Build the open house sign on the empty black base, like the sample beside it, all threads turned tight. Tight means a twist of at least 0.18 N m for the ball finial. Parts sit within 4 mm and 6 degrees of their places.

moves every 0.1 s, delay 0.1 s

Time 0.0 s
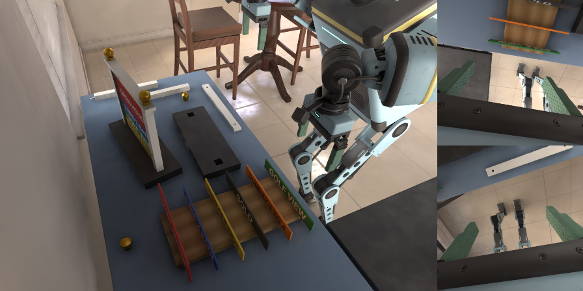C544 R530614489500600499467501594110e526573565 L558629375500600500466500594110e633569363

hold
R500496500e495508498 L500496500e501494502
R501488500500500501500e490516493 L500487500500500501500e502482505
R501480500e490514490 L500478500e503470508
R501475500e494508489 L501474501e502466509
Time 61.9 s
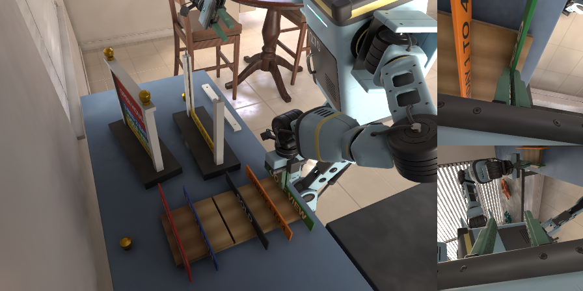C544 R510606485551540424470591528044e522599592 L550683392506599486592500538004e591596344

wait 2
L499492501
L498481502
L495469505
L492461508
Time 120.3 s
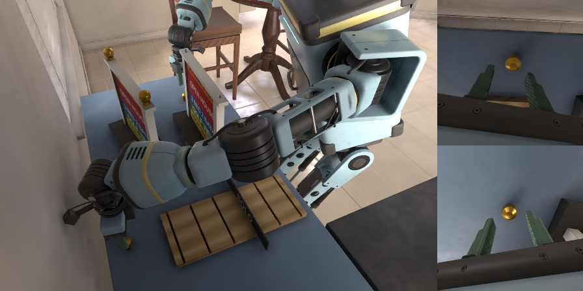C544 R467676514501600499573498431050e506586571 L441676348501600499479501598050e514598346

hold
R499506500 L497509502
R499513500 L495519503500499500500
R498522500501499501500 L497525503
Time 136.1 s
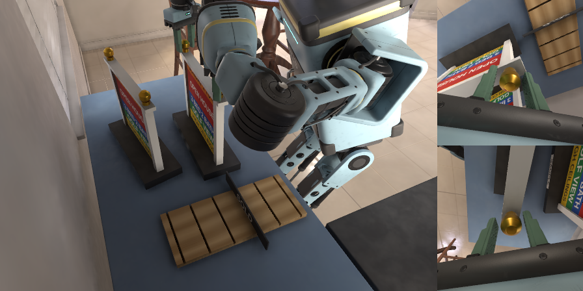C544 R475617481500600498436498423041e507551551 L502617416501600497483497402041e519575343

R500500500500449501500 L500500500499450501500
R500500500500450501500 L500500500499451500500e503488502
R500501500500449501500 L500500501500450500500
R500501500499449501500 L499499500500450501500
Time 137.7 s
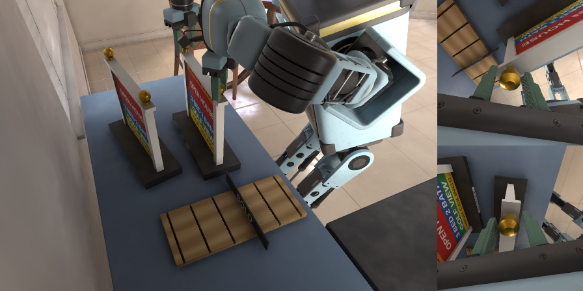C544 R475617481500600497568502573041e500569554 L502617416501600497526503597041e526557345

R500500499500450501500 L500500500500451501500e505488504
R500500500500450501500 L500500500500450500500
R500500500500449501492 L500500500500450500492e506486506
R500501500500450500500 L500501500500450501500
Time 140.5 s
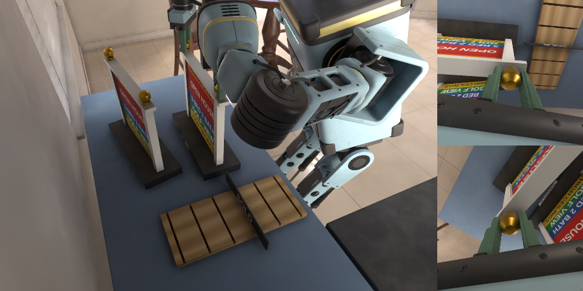C544 R475617481500600498464498407028e506554552 L502617416500600498514497401028e519573343

R500500500500550499500e506487495 L501501500500549499500
R500500500500550498500 L500501500500549499500
R500500500500547498500 L500502500501546499500
R500500500500529499500 L500501500501529499500e499505500
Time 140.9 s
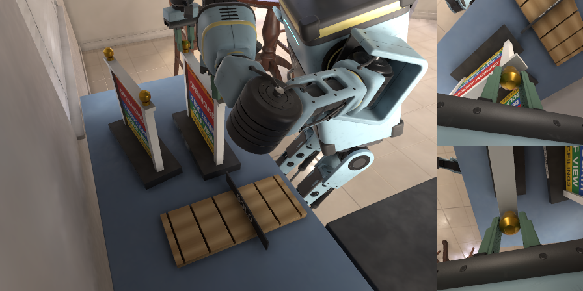C544 R474617480500600497409498458028e508549550 L502617416500600497443497418028e518577344

hold
hold
hold
R501500500500500499513 L501501500501500499513
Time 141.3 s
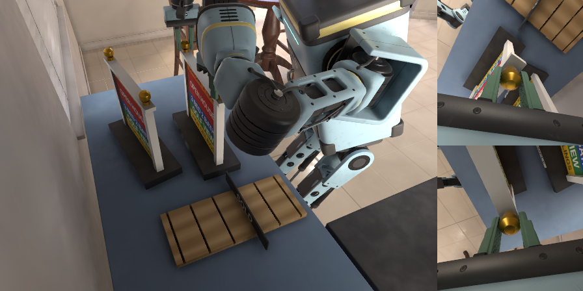C544 R474617480499600497404499473028e509547550 L502617416500600497430498429028e517578344

hold
hold
hold
R500500500500488500500 L500500500500488500500
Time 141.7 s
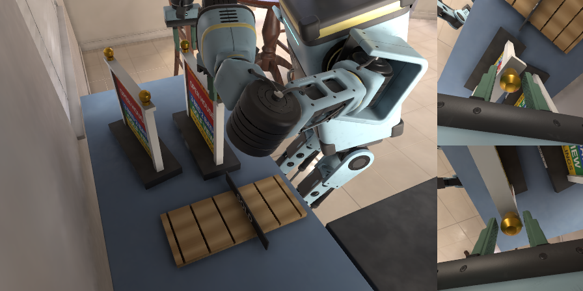C544 R475617480500600497404499473041e509548550 L502618416501600497430499429041e518578343

R500500500500468501500e497506503 L500500500499468501500
R500501500500454501500 L499500501499455501500
R500501500500450501500 L500500501500451501500e504489499
R499501501500450501500 L500501500500450500500
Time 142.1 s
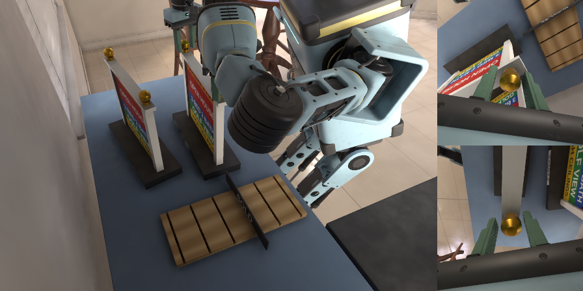C544 R475617480500600497429498429041e508550551 L502618416501600497473497404041e518576343

R499499500500450501500 L500499499499450501500
R500500500500449501500 L500500500499450501500e503490500
R500500500500450501500e497508503 L500500501500451501500
R501501500500450501500 L500500500500451501500
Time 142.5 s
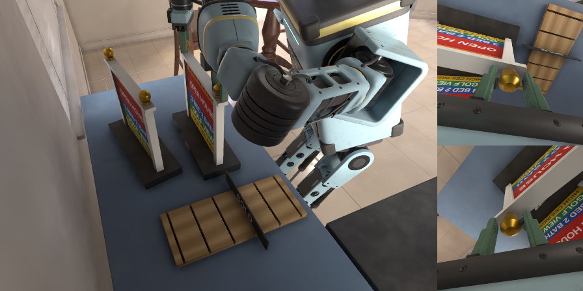C544 R475617481500600498499498400041e505556553 L502618416501600497548497412041e520572343

R500500500500450501500 L500499500500450501500
R500501500500449501500 L500501500500450500500e503491501
R500500500499449501500 L499500500499450500500
R500500500499450501500 L500499500499450500500
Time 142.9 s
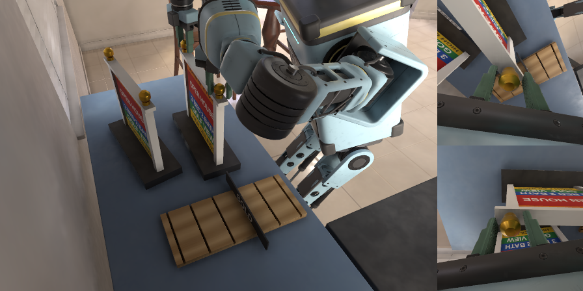C544 R475617480500600498569498428041e503561553 L502618416501600497595499469041e521568343

R500501500500450501500e497507501 L500500500500451501500e504490502
R500500499500450501500 L500500500500451501500
R500500500500450501500 L500500500500450501500
R500500500500450501500 L500500500499450501500e504489502
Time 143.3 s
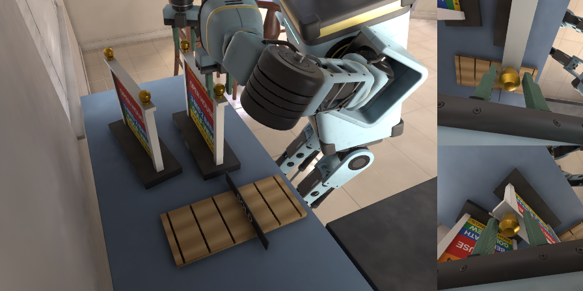C544 R475617480500600498600500496041e502565554 L502618416501600497590500543041e523564343

R500500500500449501500e498508502 L500500500499450500500
R500500500500449501500 L500500500500450500500
R500500500500450501500 L500499500500451501500
R500502500500450501500e498507500 L500501500500450501500e505489503
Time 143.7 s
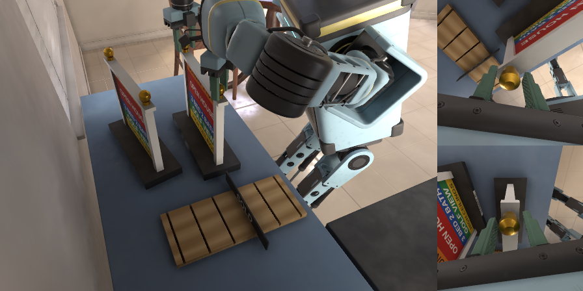C544 R475617481500600498575502567041e500569554 L502618416501600497535502594041e525559344

R500500500500449501500 L500500500500450501500
R500499500500449501500 L500499501500450501500
R500500500500450501500 L500500501499451501500e505487504
R500500500500450501492 L500500500499450500492
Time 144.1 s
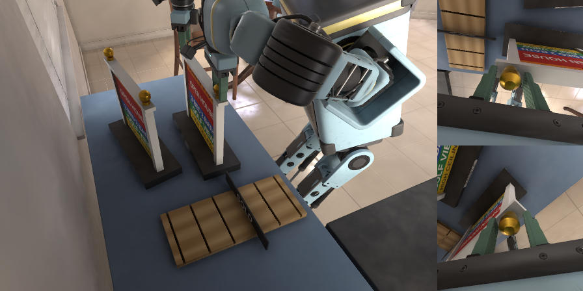C544 R475617480500600498507502600041e499572554 L502618416500600497461503592041e527555345

R500500500500449501500e499505500 L500500500500450500500e507486504
R500500500500473500492 L500499500500473501492
R500500500500514499492 L500500500500514500500
R500501500500541499500 L500500500501541499492
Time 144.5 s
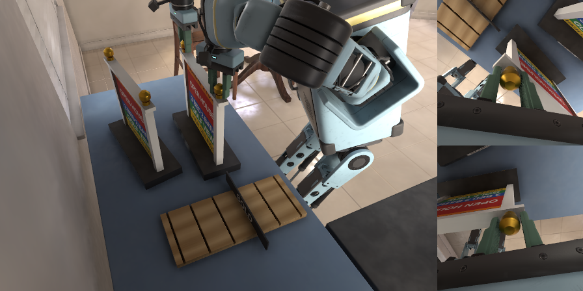C544 R475617481500600498459502591029e499574554 L502618416501600497422502563029e529549347

R500501499500550499492e502492500 L500500499501549499500
R500501500500551499500 L500500499500550500492e496510497
R500501500500550499492 L500500500500550500500
R500501501500551499500 L500500501500550499500
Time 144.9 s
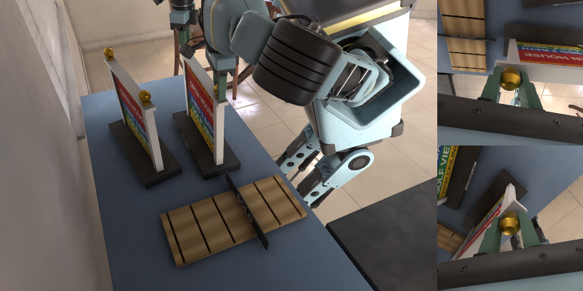C544 R475617480500600498531502595028e499572554 L502618416500600497484503599028e527555345

R500501501500551498500e503491500 L500500500500550499500e495511498
R500501501500550498500 L500500500501550499500
R501501500501550498500 L500500500501550498500
R501501500501550498500 L500500501501549498500e496510498
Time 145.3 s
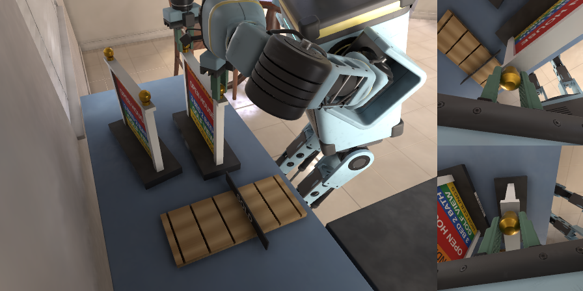C544 R474617480499600497589502546028e501568555 L502618416500600497558503582028e524560344

R501501501501550498500 L501501501501549498500
R501501501500550498500e503490498 L501501501501550498500
R501501500500550498500 L501501500501549498500
R501501500500551498500 L501501500501550498500e497511497
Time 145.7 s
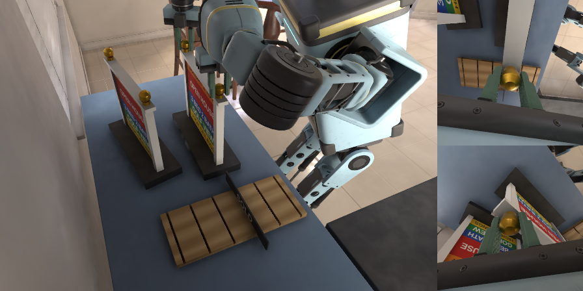C544 R474617481499600498596501472028e502565554 L502618416500600496598501520028e522564344

R501501500500551498500 L501501500501550498500
R500501500499550498500 L501501500500550498500e496509500
R500501500499551498500e504489497 L501501500500550498500
R500501499499551498500 L501501500500550498500
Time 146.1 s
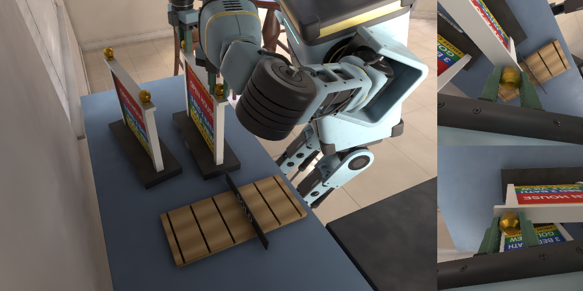C544 R475617481499600498548499412028e503561554 L502618416500600498584499446028e521569343

R501501499499550499500 L500501499500550498500
R500501499500551499500 L500501499499550498500e495509502
R500501500500551499500 L501501500499550499500
R500501500500550499500e506488497 L501501500500550499500e498506501
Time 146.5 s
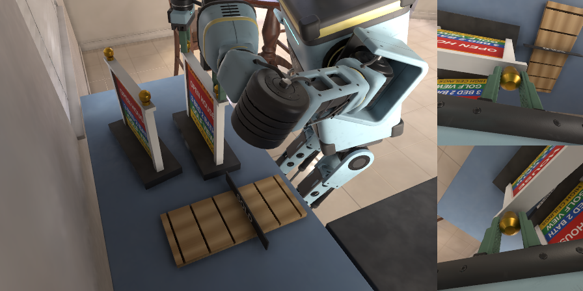C544 R475617480500600498473498404028e505556552 L502618416500600498524498403028e519573343

R500500500500550499500 L500501499500550499500
R500500500500550499500 L500501499500550499500
R500500500500550498500e506487494 L500501500500549499500
R500500500500539498500 L500501500500538499500
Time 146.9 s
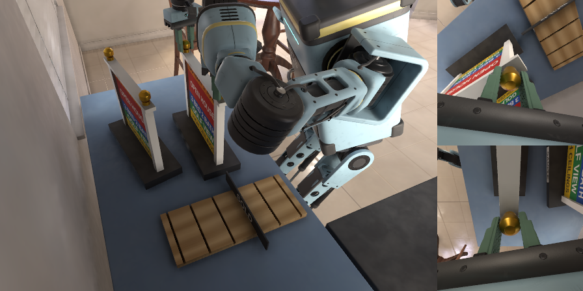C544 R475617481499600497414498449028e507551551 L502618416500600497451498413028e518577343

R500500500500519499500 L500501500501519499500
hold
hold
R501500500501500499513 L501501501501499499513
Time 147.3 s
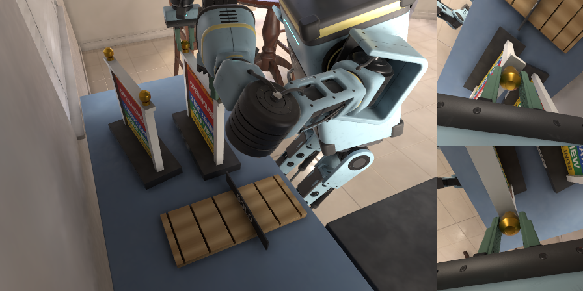C544 R474617480499600497404498473028e509548550 L502618416500600497430498429028e517579344

hold
L500501500
L500500500500500500500
L500500500
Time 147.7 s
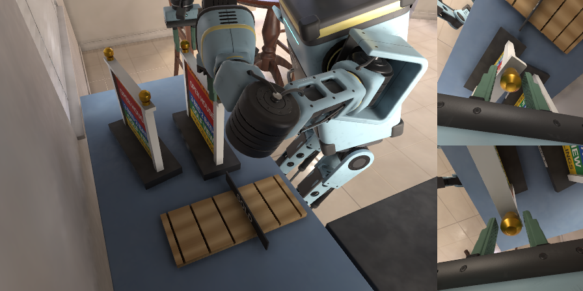C544 R475617481500600498404499473041e509548549 L502618416501600497430499429041e517579343

L499500500
R500500500500496500500 L497500500500496500500
R500500500500478500500 L498500500500479500500e502494499
R500501500499460501500 L499500500500460501500
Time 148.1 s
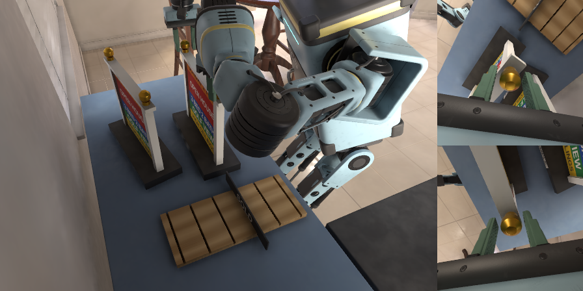C544 R475617480500600498406499466041e509548549 L502618416501600497435498424041e517579344

R500501500499452501500 L500500500499452501500
R500500500500450501500 L500500500499451501500e503490500
R499500500500450501500 L500500500500450501500
R500500500500450501500e496509503 L500500500500450501500
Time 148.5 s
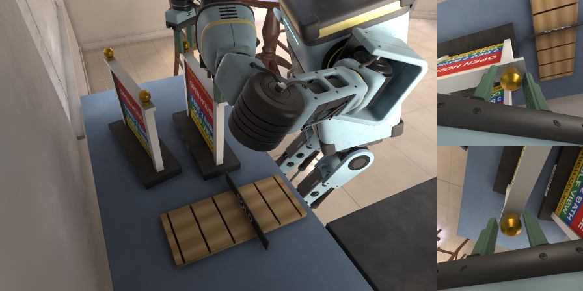C544 R475617480500600498453498412041e506553552 L502618416500600497502497400041e518575343

R500501500500450501500 L500500500500451500500
R500500500500449501500 L500500500499450500500e503489501
R500501500500450501500 L500500500499450501500
R500500500499450501500 L500499501499451501500
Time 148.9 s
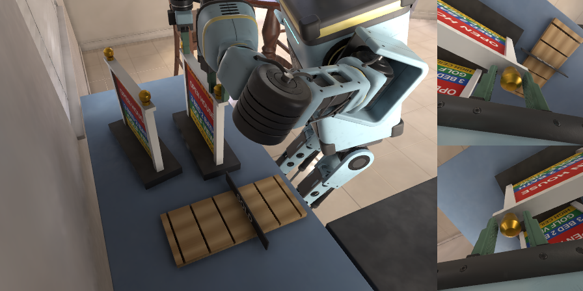C544 R475617480500600498527498404041e504558553 L502618416501600497570497429041e520571343

R500500500500449501500e497508502 L500500500500450501500e503490500
R500501500500450501500 L500500500500450501500
R500500500500450501500 L500500499500451501500e504490502
R500501500500449501500e497509502 L500501500500450500500
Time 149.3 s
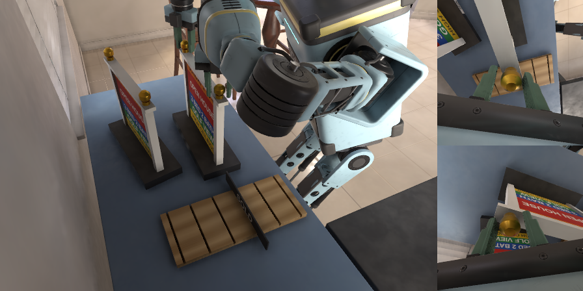C544 R475617481500600498586499449041e502562554 L502618416500600497600499497041e522567343

R500500500500449501500 L500500501500450500500
R500499500499450501500 L500499501499451501500
R500502500500450500500 L500500500499450500500e504488503
R500500500500450501500e498506500 L500499500500451501500
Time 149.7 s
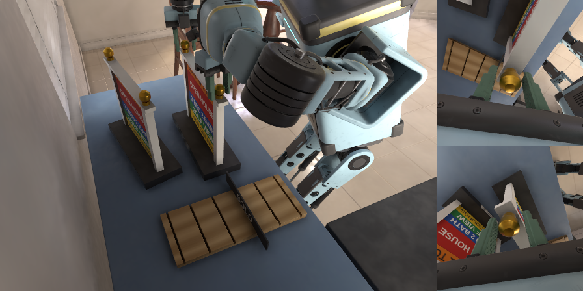C544 R475617481500600498597500524041e501567554 L502618416501600497574502567041e523563344

R500499500500449501500 L500500499500450501500
R500499500500450501500 L500500500500450501500
R500501500500450501500 L500501500500450500500
R500501500500449501500e498506500 L500500500500450500500e505489503
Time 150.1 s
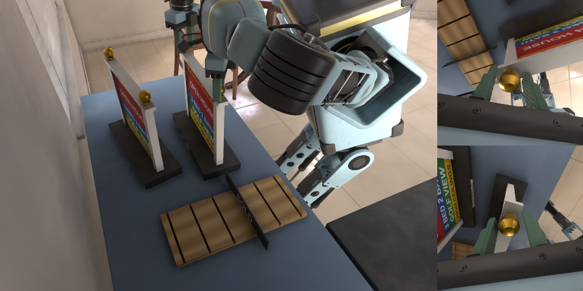C544 R475617480500600498553502585041e500570554 L502618416501600497507503600041e525558344

R500501500500450501500 L500499500499451501500
R500500500500450501492 L500499501499451501492
R500500500500450501500 L500500501500450501500e506487504
R500500500500456500492 L499500500500457501492
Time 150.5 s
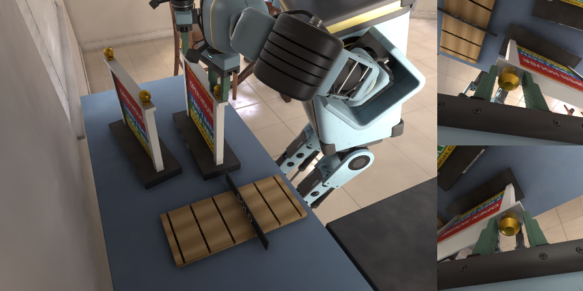C544 R475617481500600498478502598034e499574554 L502618416501600497437503577034e527553346

R501500500500492500492e500499499 L500500499500493500492
R500500500500531500500 L500500500500530499500
R500500500500548499492 L500500500500547499492
R500500500500551499500e502491500 L500501499500550499500e495511496
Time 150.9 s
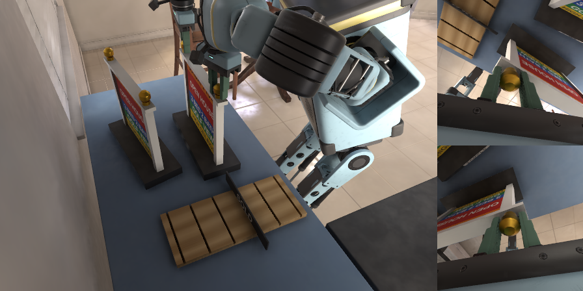C544 R475617481500600498484502599028e499574554 L502618416501600497441503581029e528552346

R500500500500551499492 L501501499500550499492
R500500500500551499500 L501501500500550499500
R500500500500550499500e502491500 L500501500500550499500e495510498
R500500500500550498500 L500501500500550499500
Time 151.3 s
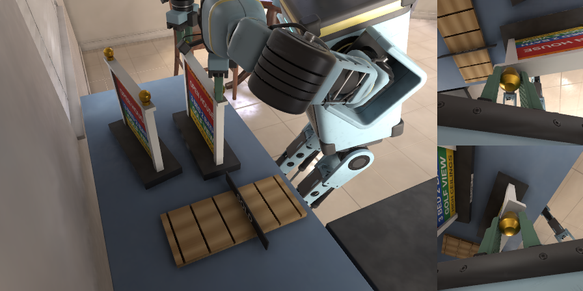C544 R475617480499600497558503582028e499571555 L502618416500600497514503599028e525558344

R500500500500550498500 L500501500500549499500
R500500501501551498500e503491499 L500501500500550499500e496510498
R501500501501550498500 L500501500500549499500
R501500500501550498500 L500501500500549499500
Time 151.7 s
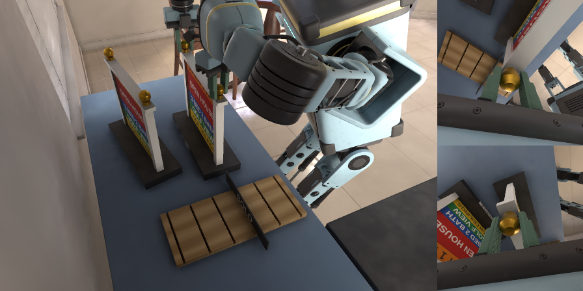C544 R474618480499600497598501518028e501567555 L502618416500600497578502562028e523562344

R501500500500550498500e503490498 L500501500501550499500e497510498
R501500500500550498500 L500501499501550498500
R501500500500551498500 L501501500500550498500
R500500500500551498500 L501501500500550498500e496508500
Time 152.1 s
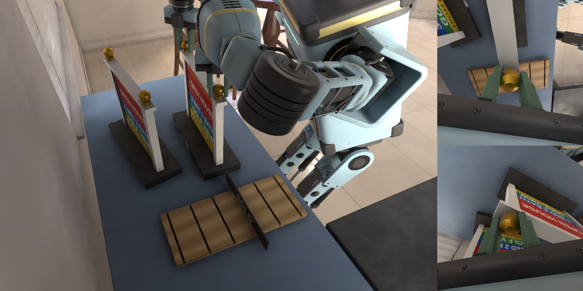C544 R475618481499600498584500445028e502563554 L501618416500600497600500492029e522566343

R500500500499551498500 L501501500500550498500
R501500499499551498500e505488499 L501501500500550498500
R501500499499550498500 L501501500500550498500
R500500499499550499500 L501501499500550498500
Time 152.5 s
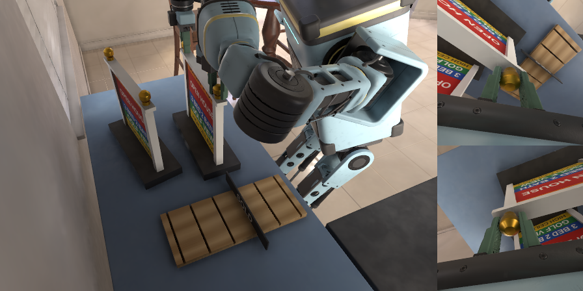C544 R475618481500600498521498402028e504559553 L502618416500600498566498425028e520570343

R500500500499551499500 L501501499500550499500
R500500500499551499500e505488497 L500501499500550499500e496507501
R500500500500550499500 L500501500500550499500
R500500500500550499500 L500501500500550499500
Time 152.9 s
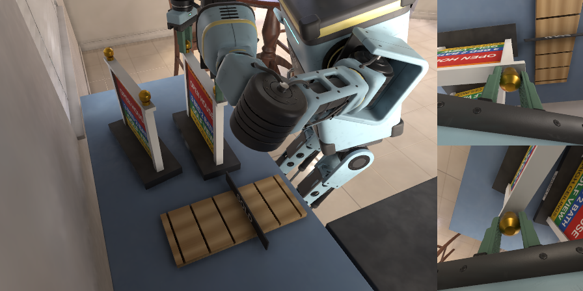C544 R475618481500600497447498415028e506554552 L502618416501600498496498400028e519575343

R500500500500550499500 L500501500500550499500e497507501
R500500500500547498500 L500501500500546499500
R500500500500529499500 L500501500500528500500
R500500500501510499500 L500501500500510500500
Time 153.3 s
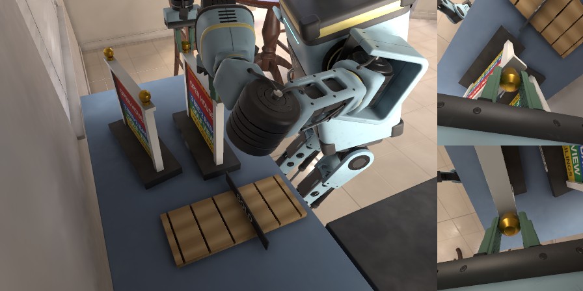C544 R475618480499600497405498470028e508549550 L502618416501600497433498426028e517578344

hold
hold
R501500500500500499513 L500501500500499500513
hold
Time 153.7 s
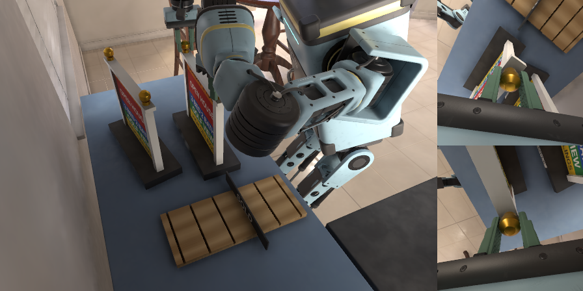C544 R474618480499600497404499473028e508549550 L502618416501600497430498429030e517579344

hold
hold
R500500500500496500500 L499500500500497500500
R500500500500478501500 L499500500500479500500
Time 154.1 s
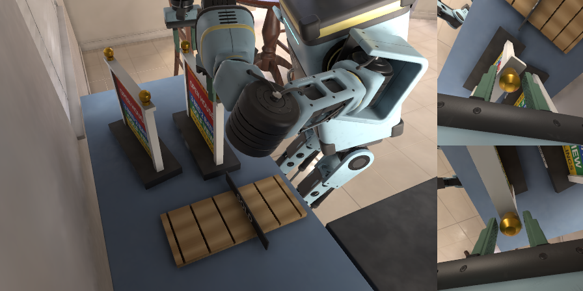C544 R475618480500600497404499473041e508549550 L502618416501600497431498428041e517579344

R500500500500460501500e496508503 L500500500500460501500e503492499
R500500500500452501500 L500500500500452501500
R500500500500450501500 L500500500500450501500
R500500500500450501500 L500500500499450500500e503489500
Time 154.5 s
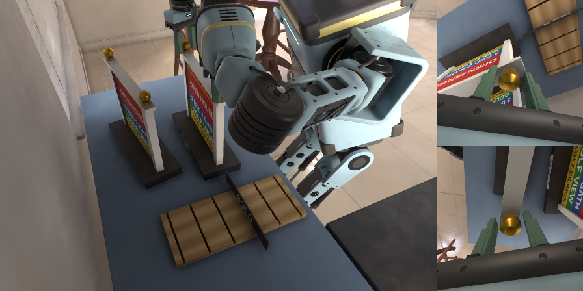C544 R475618480500600497436498423041e507552551 L502618416501600497483498402041e518576343

R499500500500449501500 L500499500499450500500
R500500501500450501500e496509502 L500499501500451501500
R500500500500450501500 L500500500500451501500
R500500500500450501500 L500500500499450501500
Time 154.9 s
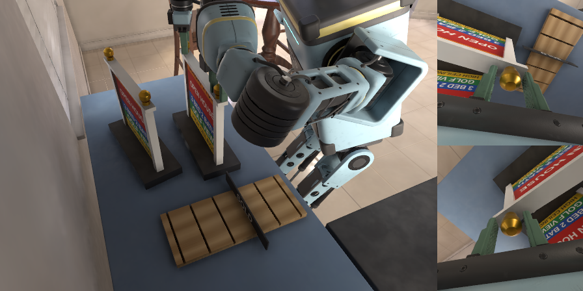C544 R475617481500600498508498400041e504557553 L502618416501600498555498417041e520572343

R500501500500450501500 L500501500499450500500e503489501
R500500500500450501500e497508501 L500500500499451501500
R500500500500449501500 L500499500500450501500
R500499500499449501500 L500500500500450501500
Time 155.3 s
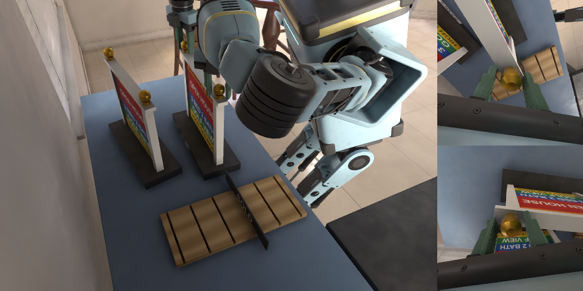C544 R475618481500600498575499434041e502562554 L502618416501600497598499479041e521568343

R500501499499450501500 L500501500500451500500e504490501
R500501500500450501500 L500500501499450500500
R500500500500449501500e498505500 L500499501499450501500
R500500500500450501500 L500500500500451501500
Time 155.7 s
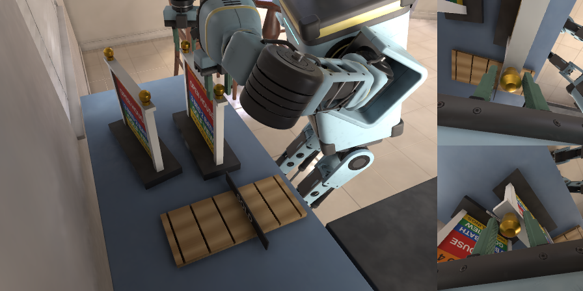C544 R475618480500600497600500505041e501567554 L502618416501600497586501552041e523564344

R500500500500450501500 L500500500500450501500
R500501500500450501500 L500500500500451501500e506487502
R500500500500449501500 L500500500500450501500
R500500500500449501500e498507500 L500499500499450500500
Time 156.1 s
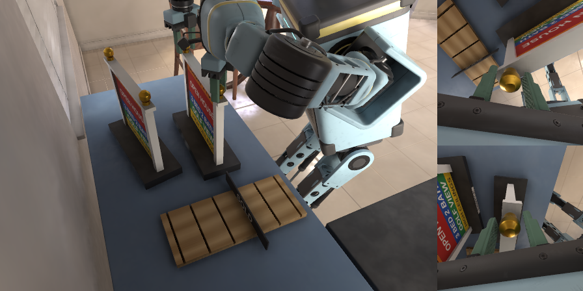C544 R475618480500600498568502574041e500570554 L502618416500600497526502597041e525559344

R500500500500450501500 L500500500500451500500
R500500500500449501500 L500500500500450501500
R500501500500449501492e498506500 L500501500500450501492e505489504
R500500500500450501500 L500500500499450501500
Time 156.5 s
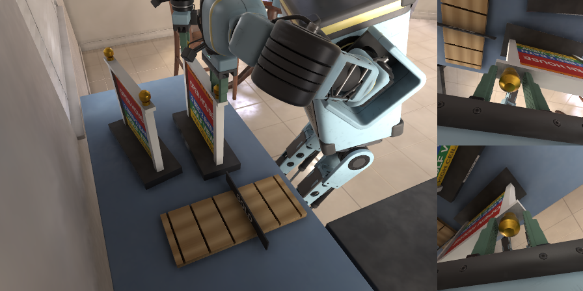C544 R475618480500600498497502600041e499574554 L502618416501600497452503588041e526555345

R500500500500457501492 L500499500500457500492
R500500500500493500492 L500499500500493500492e502497500
R500500500500530499500 L500500500500530500492
R500500500500548499492e502491499 L500500500500547500500
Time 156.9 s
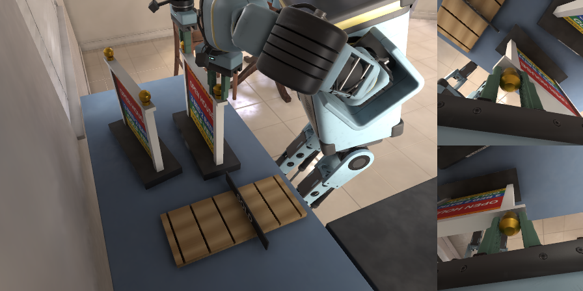C544 R475618481500600498466502594029e498575554 L502618416501600497427503568029e528551346

R500500500500551499500 L500500500501550499492
R500500500500550499492 L500500500501550499500e495512497
R500500500500551499500 L500500500500550499500
R500500500500551498500e503491501 L500500500500550499500
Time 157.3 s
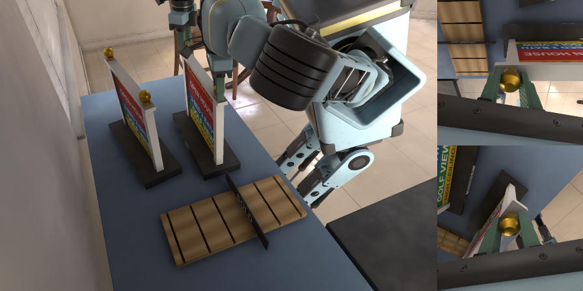C544 R474618480499600497541503591028e499572554 L502618416500600497494503600028e526556345

R501500500500550498500 L500500500500550499500
R501500501501550498500 L500500500500550499500e496509498
R501500501501550498500 L501500500500549499500
R501500501501551498500 L501500500500549499500
